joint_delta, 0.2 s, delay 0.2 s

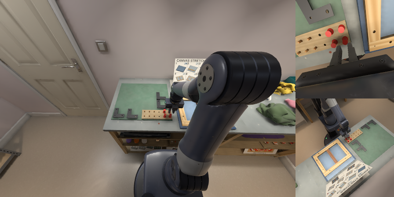R joints 0 23 109 0 48 -1, 408 -4 92, 0 -1 -100, 1 -100 1, 19. Torso joints 519. Base. Camera 18 155 682, 65 1 -76, 2 -100 0

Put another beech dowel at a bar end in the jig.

R343534483506483653500 B500500500
